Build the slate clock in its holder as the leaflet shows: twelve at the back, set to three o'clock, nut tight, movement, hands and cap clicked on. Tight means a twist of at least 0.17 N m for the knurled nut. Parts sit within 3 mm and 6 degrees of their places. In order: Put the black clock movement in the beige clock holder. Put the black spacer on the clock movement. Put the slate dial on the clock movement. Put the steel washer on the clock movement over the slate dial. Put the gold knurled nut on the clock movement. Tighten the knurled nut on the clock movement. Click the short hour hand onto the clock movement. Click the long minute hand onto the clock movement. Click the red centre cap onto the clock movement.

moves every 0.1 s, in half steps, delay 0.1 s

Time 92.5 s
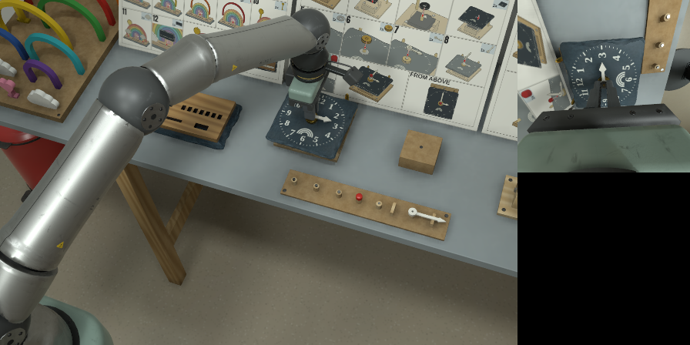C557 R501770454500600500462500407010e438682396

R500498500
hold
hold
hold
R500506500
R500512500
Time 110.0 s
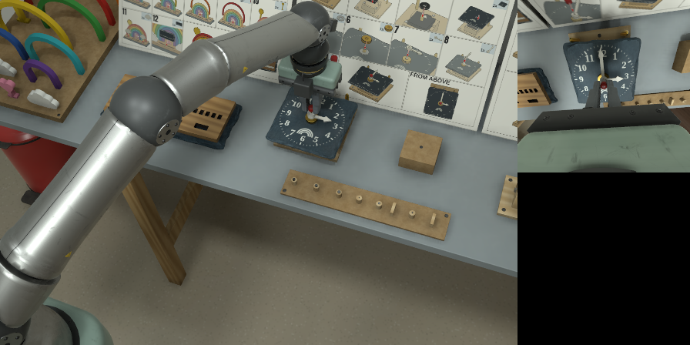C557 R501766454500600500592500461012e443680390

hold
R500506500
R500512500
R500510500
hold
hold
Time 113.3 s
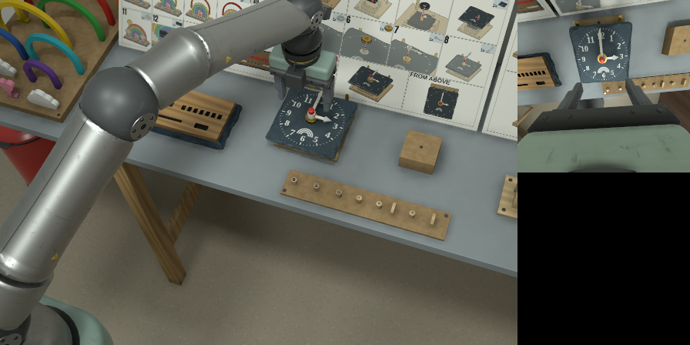C557 R497748445500600500592500461080e438664381

R493486485
R497492492
R500496496
hold
hold
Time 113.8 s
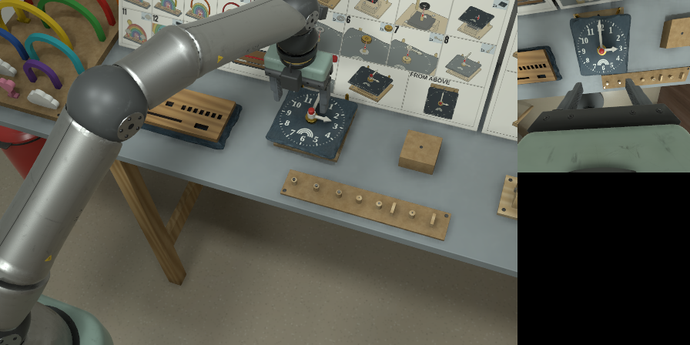C557 R496746442500600500592500462080e436662379

hold
hold
hold
hold
hold
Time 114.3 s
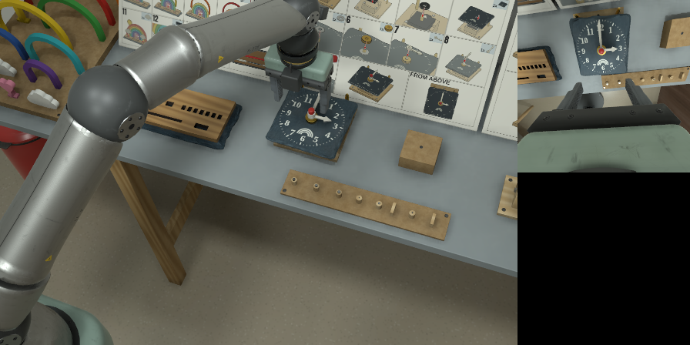C557 R496746442500600500592500462080e437662380

hold
hold
hold
hold
hold
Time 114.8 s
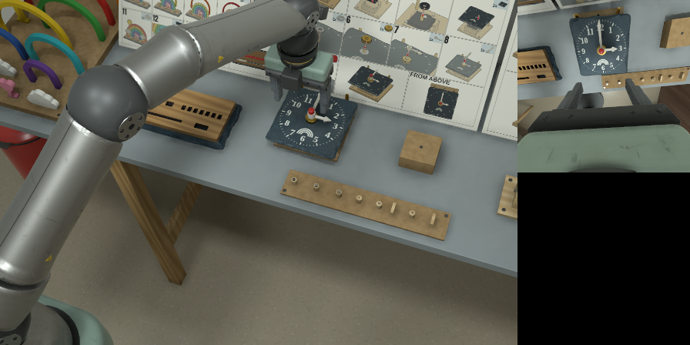C557 R496746442500600500592500462080e437662380

done
